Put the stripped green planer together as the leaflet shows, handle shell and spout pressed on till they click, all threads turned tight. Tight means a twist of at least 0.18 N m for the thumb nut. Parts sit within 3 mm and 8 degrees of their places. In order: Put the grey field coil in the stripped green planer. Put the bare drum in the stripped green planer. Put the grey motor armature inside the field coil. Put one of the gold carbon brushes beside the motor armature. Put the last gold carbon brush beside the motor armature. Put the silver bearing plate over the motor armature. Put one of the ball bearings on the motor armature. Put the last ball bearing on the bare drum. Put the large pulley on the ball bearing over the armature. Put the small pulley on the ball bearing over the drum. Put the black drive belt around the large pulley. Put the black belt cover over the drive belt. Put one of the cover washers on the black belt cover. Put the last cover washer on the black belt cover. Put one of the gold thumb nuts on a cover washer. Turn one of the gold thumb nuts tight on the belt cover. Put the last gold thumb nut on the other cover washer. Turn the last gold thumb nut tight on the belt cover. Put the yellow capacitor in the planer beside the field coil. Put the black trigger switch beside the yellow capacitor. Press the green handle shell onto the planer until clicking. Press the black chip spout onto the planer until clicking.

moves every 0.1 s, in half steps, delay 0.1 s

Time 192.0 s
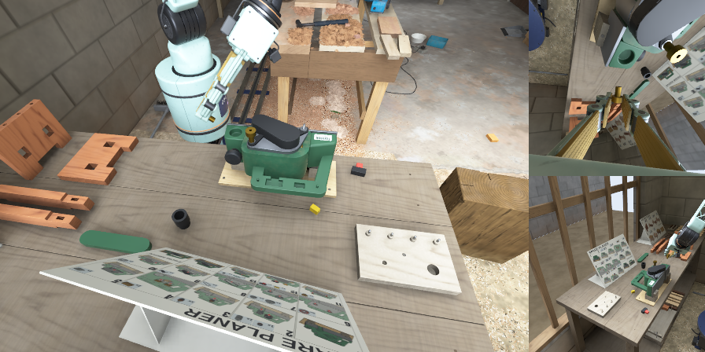C551 R466592382435566461523468408024e472446467

R612466489496486547500
R612466489496488549500
R612466489496488549500
R614466488498490547500
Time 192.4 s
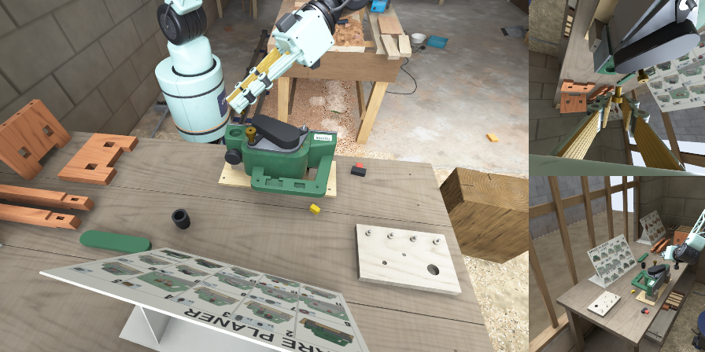C551 R489585380422543454540477411024e497460463

R612466489497492545500
R611472487497494545500
R609492487496494543500
R601516490497494539500
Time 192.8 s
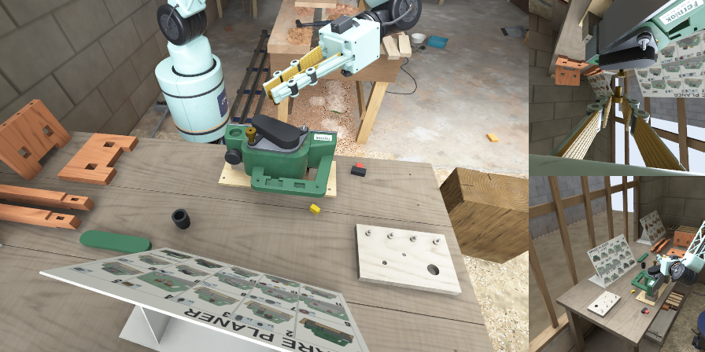C551 R509579378416522451548488413024e513472461

R575548492498494534500
R542568493498496528500
R515566493499496517500
R504548499500498508500
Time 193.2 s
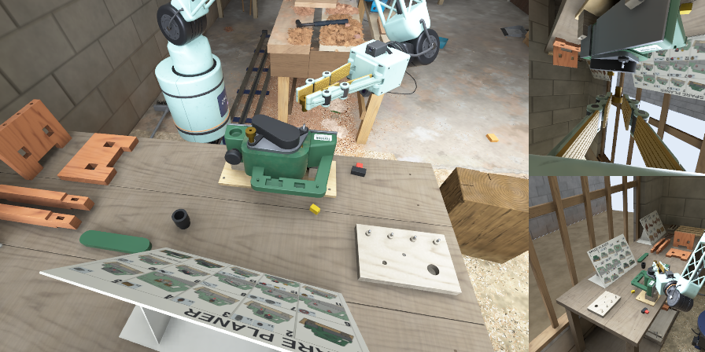C551 R525586377414503449551498414024e532493457

R496524501
hold
hold
hold
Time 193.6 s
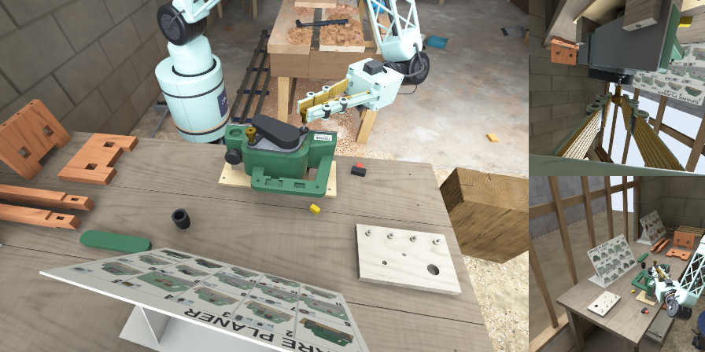C551 R526592377414499448552500414024e536499455

R499506498
R499512498
R500514500
R500514500
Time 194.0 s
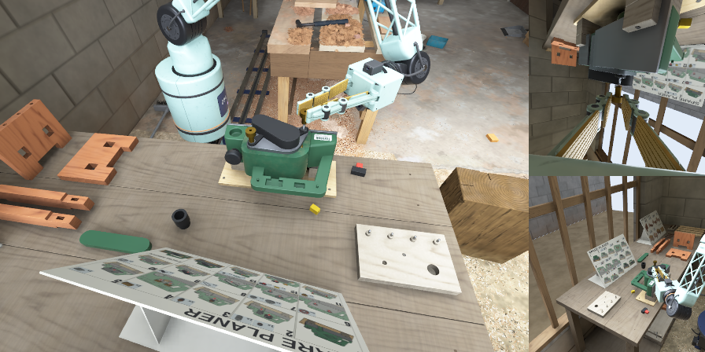C551 R526594377414500449551500414024e536500455

R500516500
R500518500
hold
R500504500
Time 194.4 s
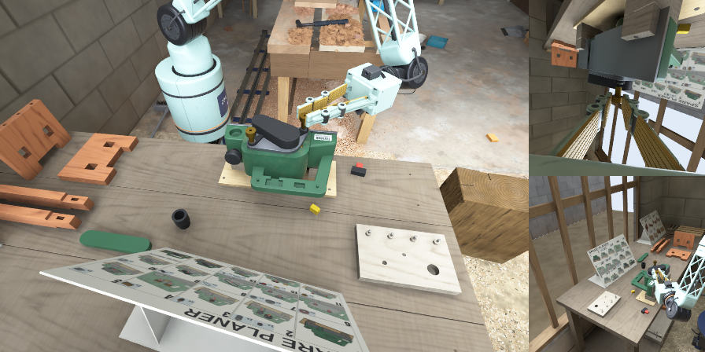C551 R526597377414499449551500414024e538502454

hold
hold
R500502500502500499510
hold
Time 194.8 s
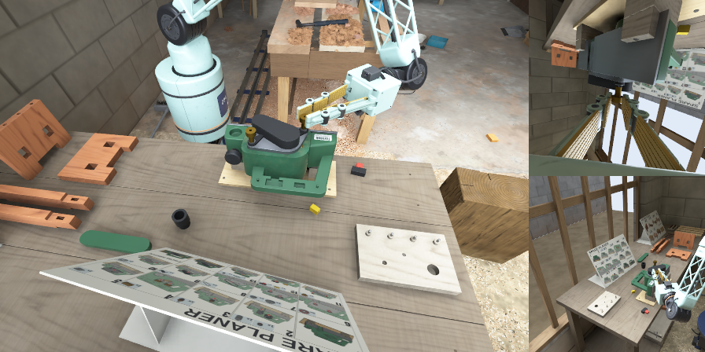C551 R526597377414499448552500414024e538502454

hold
hold
R500490500
R500474500
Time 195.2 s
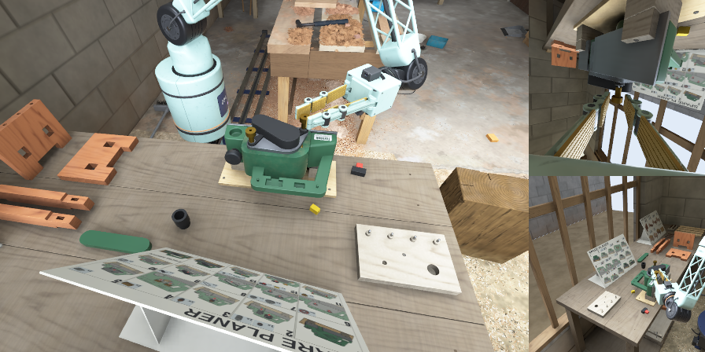C551 R526597377414500448552500414035e537501454

R500454500
R500440500
R500430500
R500428500
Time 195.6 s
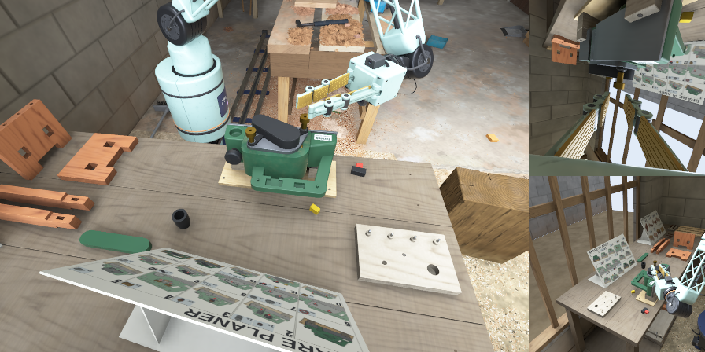C551 R526587377414501448552501414035e534496456

R500428500498500501500
R500428500
R498440499509500503500
R498462499528498508500
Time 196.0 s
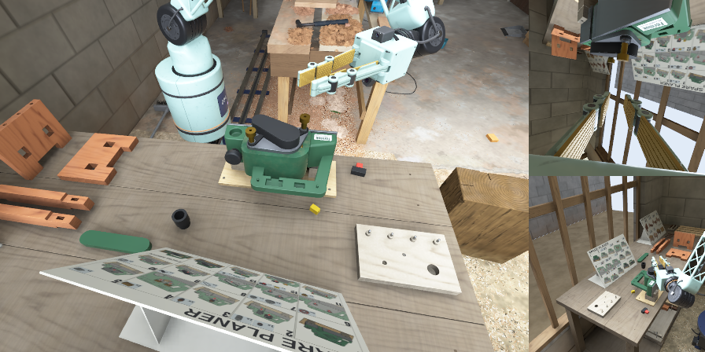C551 R526572377414501448552500414035e528487459

R495486497548496513500
R498504499561494515500
R498510499567492515500
R498512499567490515500
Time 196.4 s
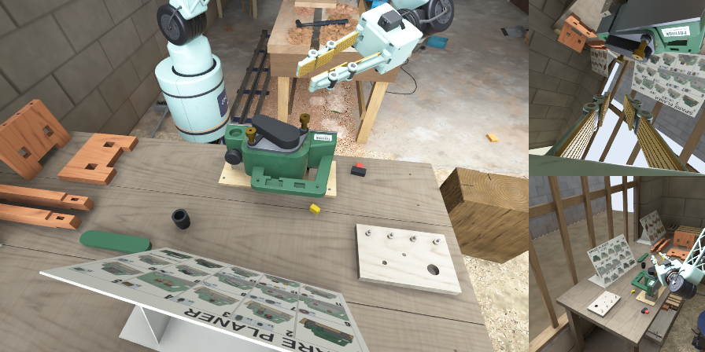C551 R525570376415514448552540425035e521478462

R498510499567488513500
R498510499569484512500
R499508498569482512500
R498508499568478511500
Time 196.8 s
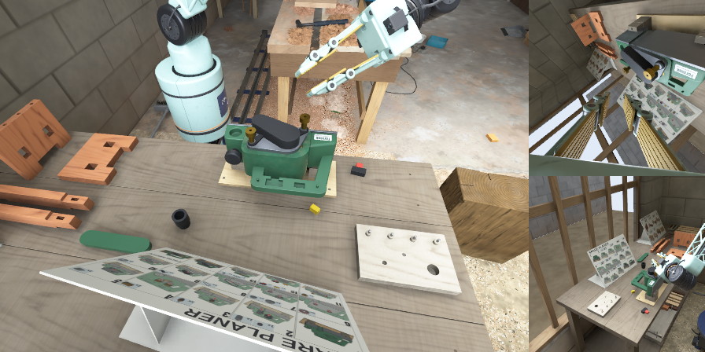C551 R525572376418529450552575459035e515472464

R499510498566476511500
R496506499566474509500
R499510498566472509500
R498508499564468510500
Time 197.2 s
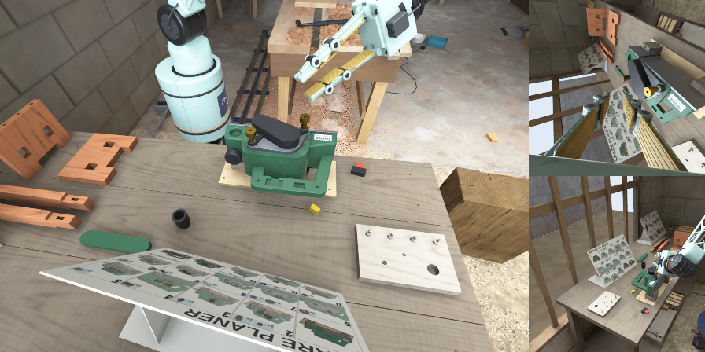C551 R524574376423545454547588507035e508466465

R500510500561466508500
R498508499561464507500
R498508499560462505500
R498508501558458505500
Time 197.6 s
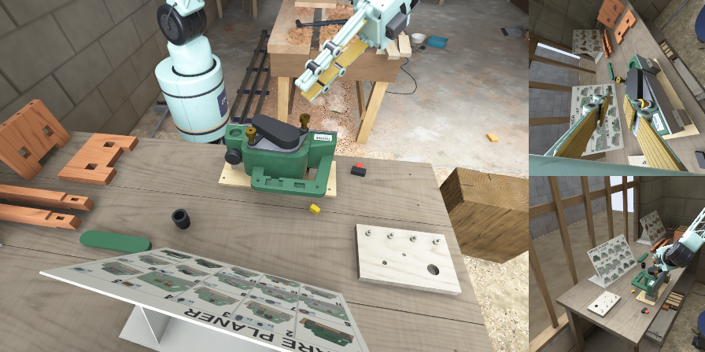C551 R524576376430557458536580549035e503462465

R498506501556456506500
R500508500556454504500
R499508498553454503500
R498508499553452503500
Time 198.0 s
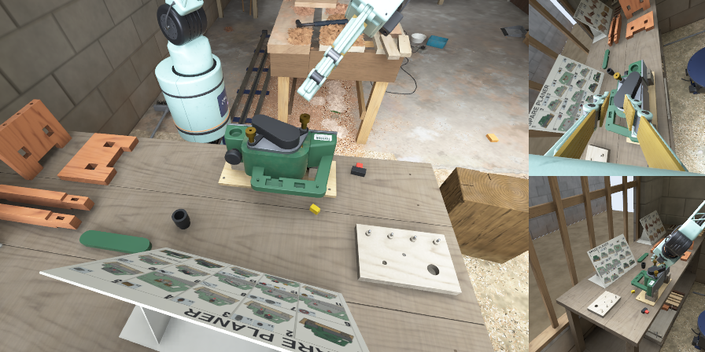C551 R524578376441572463507550586035e493456466

R499508498551450501500
R500506500548448500500
R498508499546446499500
R498508499545444497500
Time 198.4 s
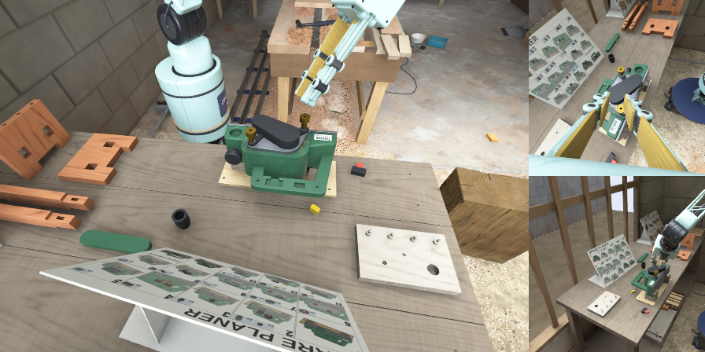C551 R524580376451582470472518594035e485452466

R498506499543442495500
R500506500541440496500
R500508500538440495500
R498508499536440493500
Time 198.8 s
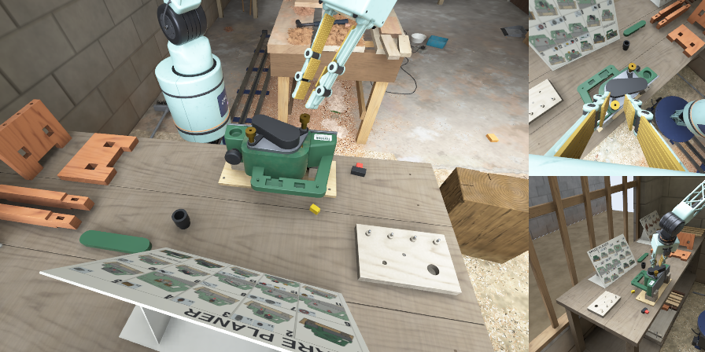C551 R524581375464590478435493576035e478449465

R496508499533442492500
R500508500531440491500
R499508498528440489500
R498508499528438487500
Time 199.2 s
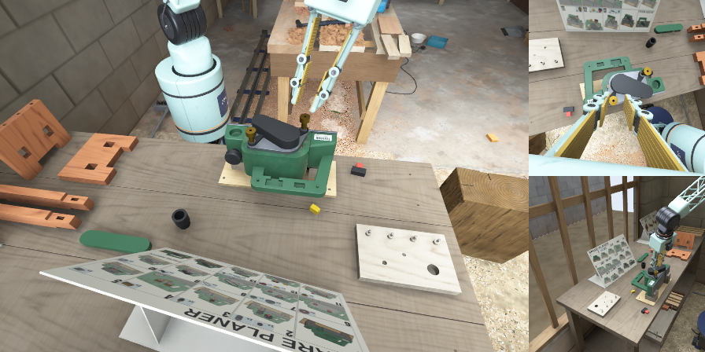C551 R523583375476596485409483539035e472447464

R498510499525438486500
R500510500521438485500
R500510500518438484500
R498510501518438484500
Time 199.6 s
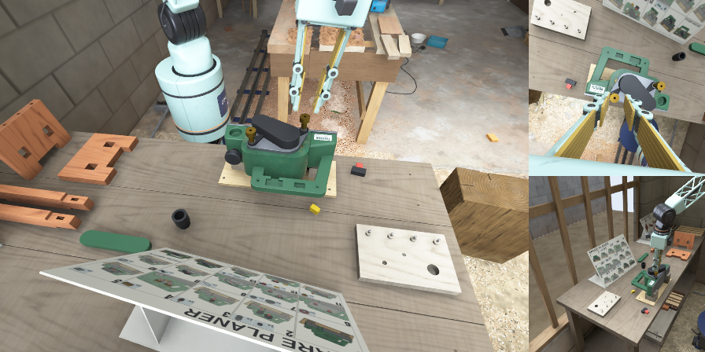C551 R523585375488599492401488499035e467446462

R498512499516442485500
R499516498510458486500
R500518500505476490500
R500514500503490495500
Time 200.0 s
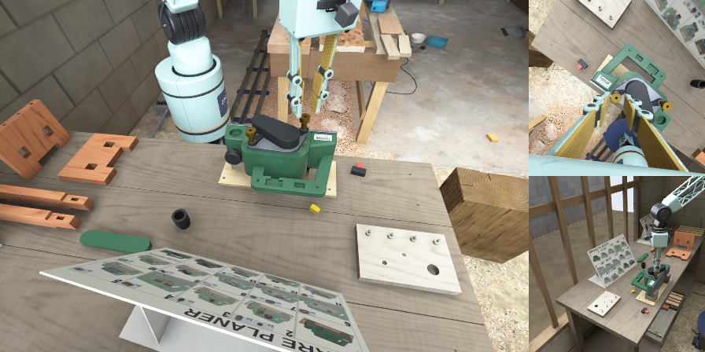C551 R523588375500600500407499463035e463446459

hold
R500500500500500500500
hold
R501502502
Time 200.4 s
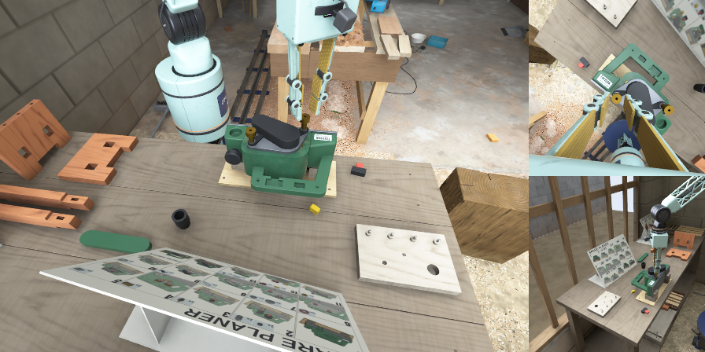C551 R523589375500600500408500461035e463446458

R501512502
R500520500
R500522500
R500518500500500500465
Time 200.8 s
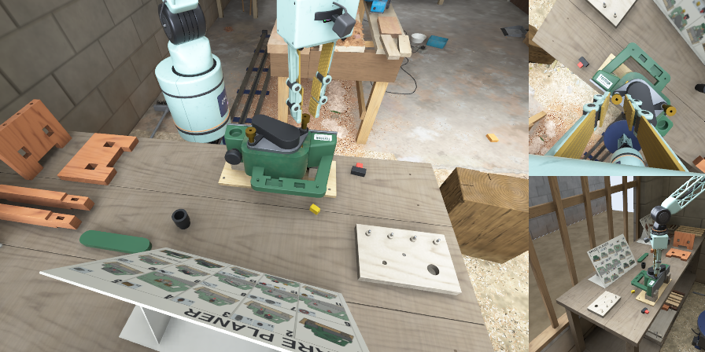C551 R523591375500600500408500461035e463446458

R500510500
hold
hold
hold
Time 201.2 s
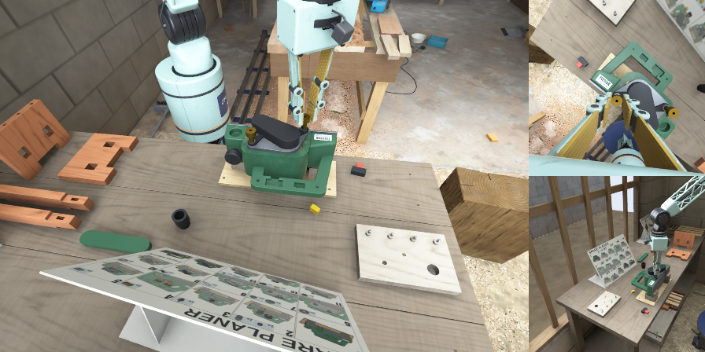C551 R523593375500600500408500461025e464447457

hold
R500498500500506500500
R500498500500534500500
R500498500500566500500
R500500500500582500500
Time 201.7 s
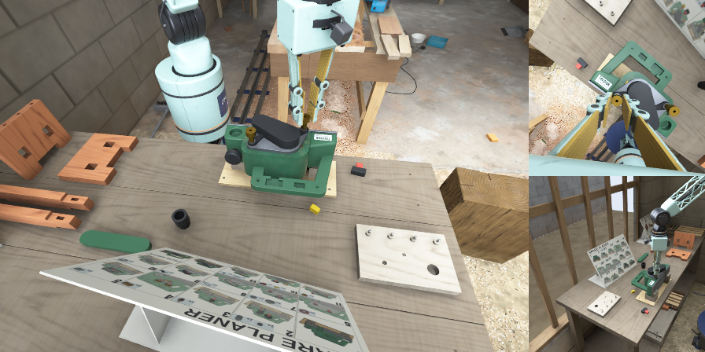C551 R523593375500600500405500470024e464447457

R500500500500586500500
R500500500500586500500
R500500500500586500500
R500500500500584500500
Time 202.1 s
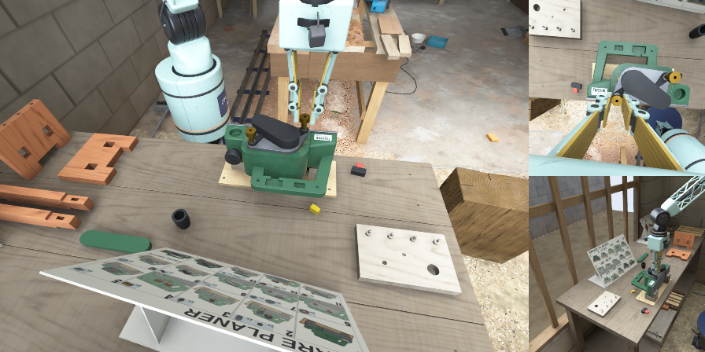C551 R523593375500600500405500530024e464447457

R500500500500586500500
R500500500500586500500
R500500500500586500500
R500500500500586500500
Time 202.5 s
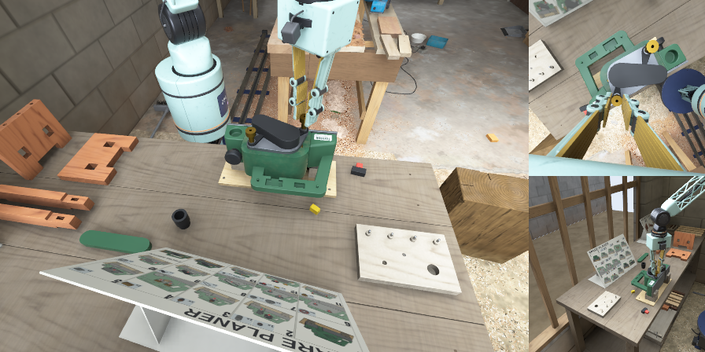C551 R523593375500600500446500584024e464447457

R500500500500586500500
R500500500500584500500
R500500500500586500500
R500500500500586500500
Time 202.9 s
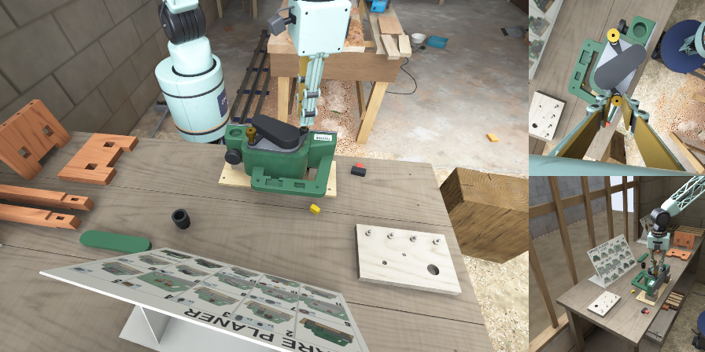C551 R523593375500600500504500600024e464447457

R500500500500586500500
R500500500500586500500
R500500500500586500500
R500500500500586500500
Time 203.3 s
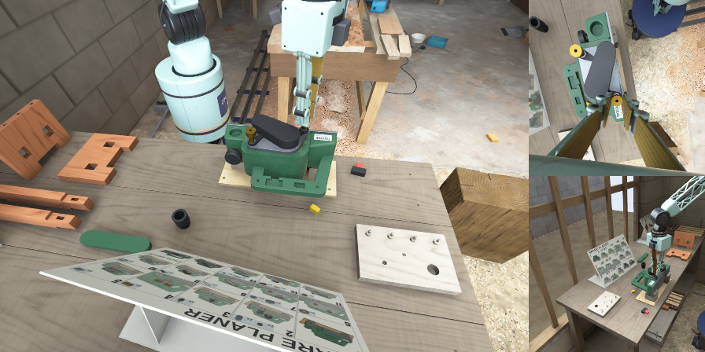C551 R523594375500600500561500579024e464447457

R500500500500586500500
R500500500500586500500
R500500500500586500500
R500500500500586500500
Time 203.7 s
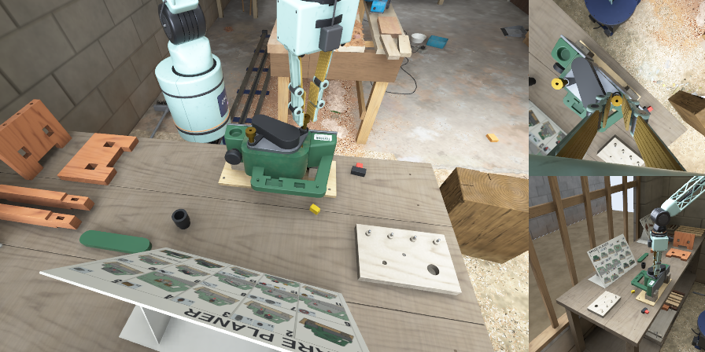C551 R523594375500600500593500536024e464447457

R500500500500586500500
R500500500500586500500
R500500500500586500500
R500500500500586500500
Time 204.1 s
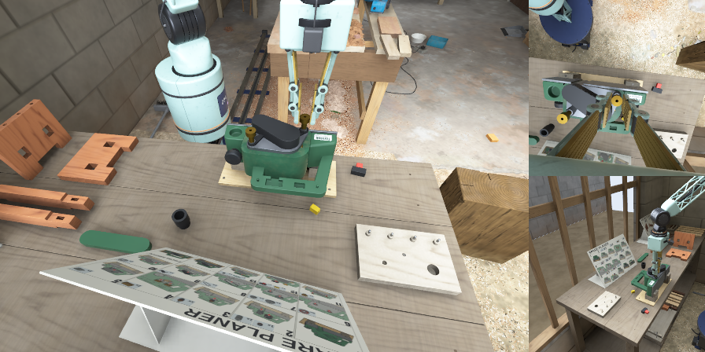C551 R523594375500600500597500475024e464447457

R500500500500586500500
R500500500500584500500
R500500500500584500500
R500500500500586500500
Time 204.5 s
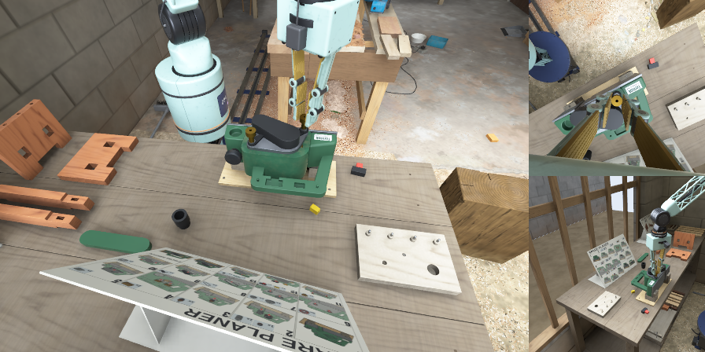C551 R523594375500600500559500419024e464447457

R500498500500586500500
R500498500500586500500
R500498500500586500500
R500498500500586500500
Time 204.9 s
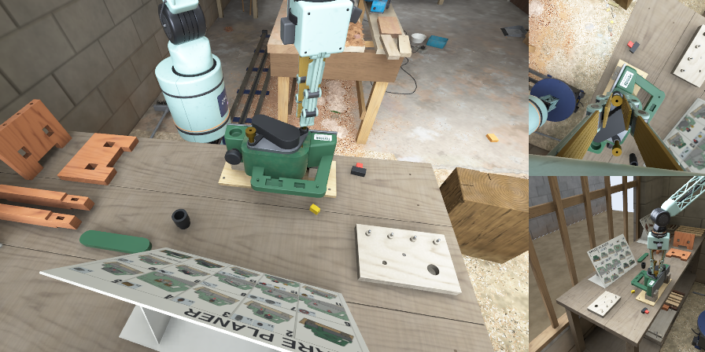C551 R523594375500600500509500400024e464447457

R500498500500586500500
R500498500500586500500
R500498500500572500500
R500498500500542500500
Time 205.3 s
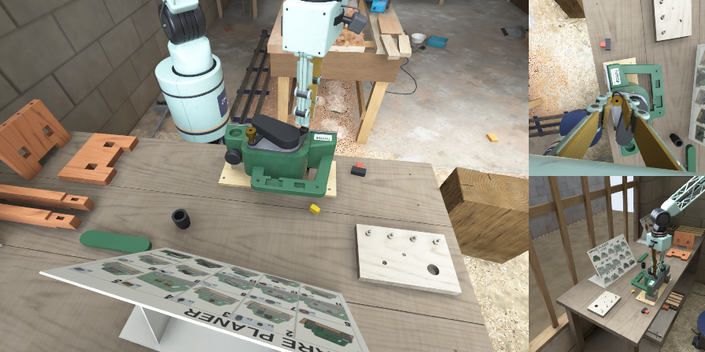C551 R523594375500600500449500414024e464447457

hold
hold
hold
hold
hold
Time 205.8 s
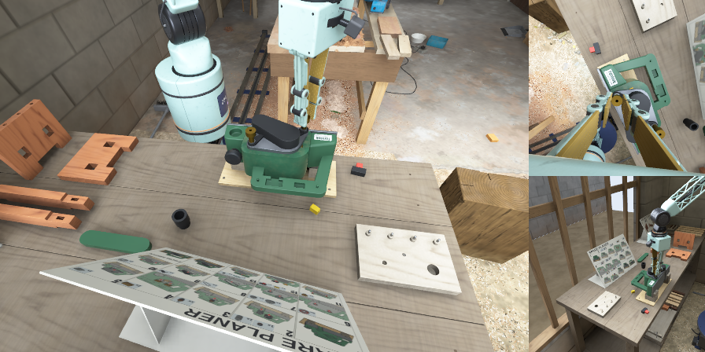C551 R523594375500600500434500425024e464447457

R500496500
hold
hold
R500496500500500500510
R500496500500500500508
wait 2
R500502500500486500500
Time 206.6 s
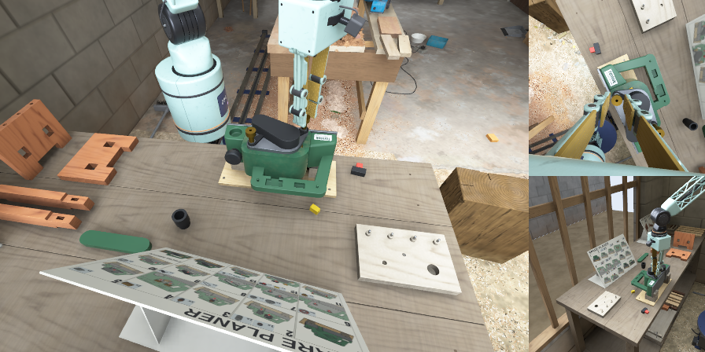C551 R523593375500600500434500425033e464447457

R500502500500456500500
R500500500500428500500
R500500500500416500500
R500500500500412500500
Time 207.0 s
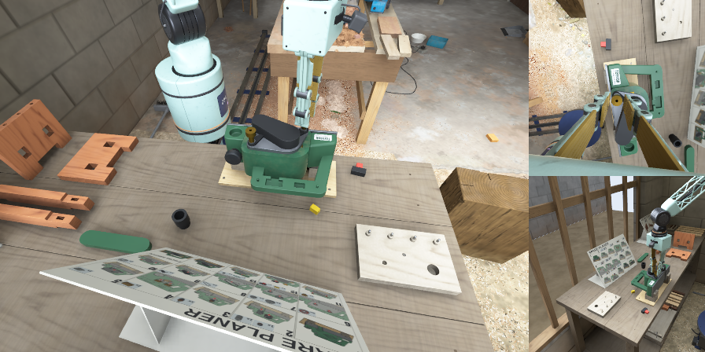C551 R523593375500600500472500404033e464447457

R500500500500414500500
R500500500500414500500
R500500500500414500500
R500500500500414500500
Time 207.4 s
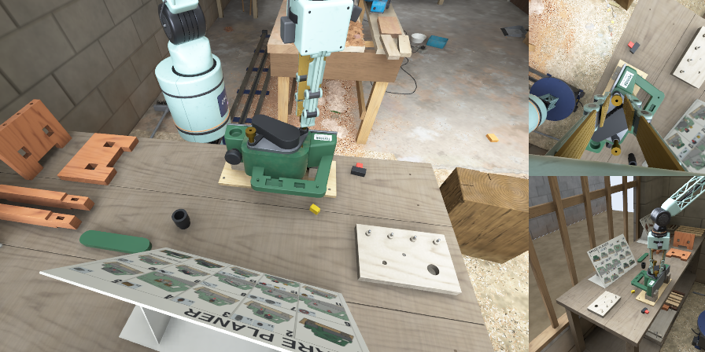C551 R523593375500600500533500406033e464447457

R500500500500414500500
R500500500500414500500
R500500500500414500500
R500500500500416500500
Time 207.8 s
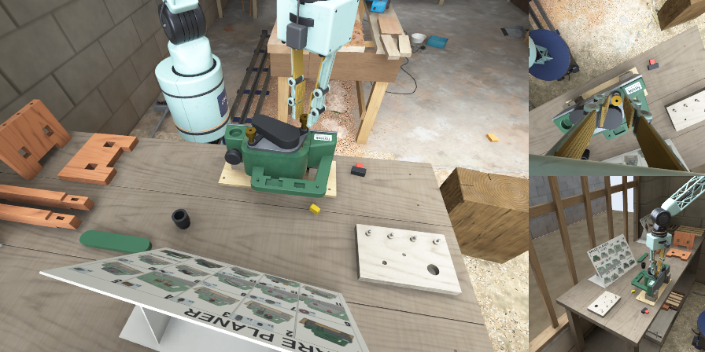C551 R523593375500600500582500442033e464447457

R500500500501414502500
R500500500501414502500
R500500500500414500500
R500500500500414500500
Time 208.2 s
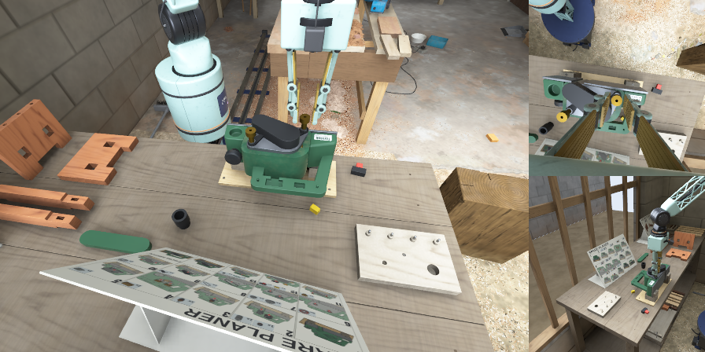C551 R523593375500600500600500493033e464447457

R500500500500416500500
R502500499500414500500
R500500500500414500500
R500500500500414500500
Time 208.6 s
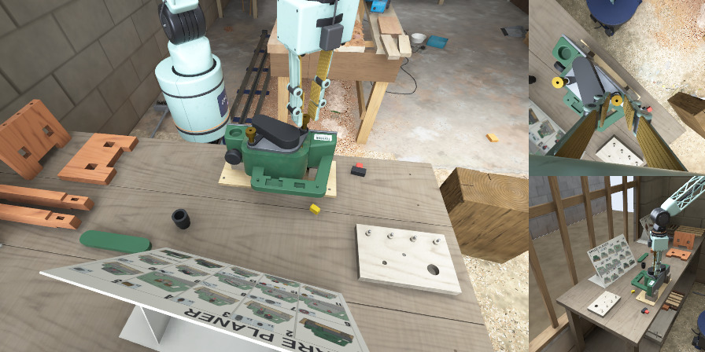C551 R523593375500600500581500558033e464447457

R500500500500416500500
R500500500500414500500
R500500500500414500500
R500500500500414500500
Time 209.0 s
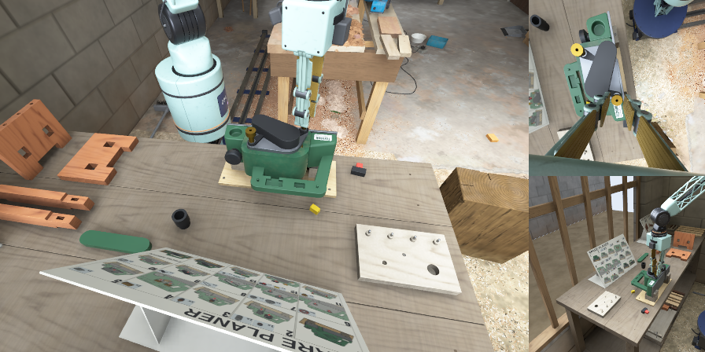C551 R523593375500600500540500592033e464447457

R500500500500414500500
R500500500500416500500
R500500500500414500500
R500500500500414500500
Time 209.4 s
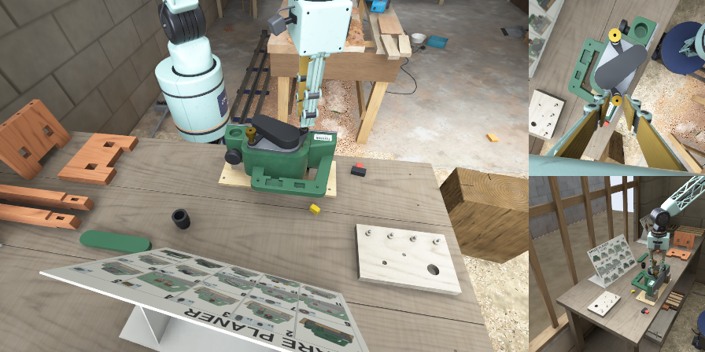C551 R523593375500600500472500596033e464447457

R500500500500414500500
R500500500500416500500
R500500500500416500500
R500500500500414500500
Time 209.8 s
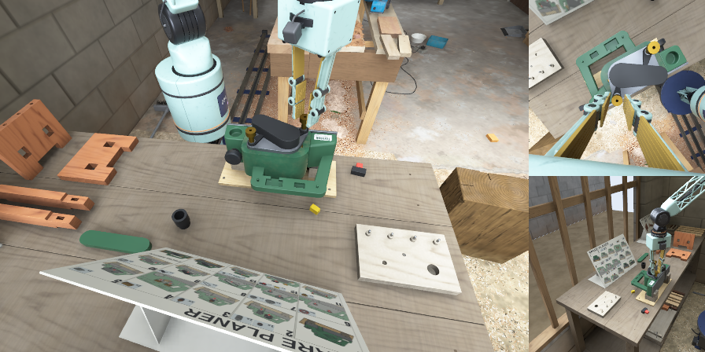C551 R523593375500600500421500562033e464447457

R500500500500414500500
R500500500500414500500
R500500500500414500500
R500500500500414500500
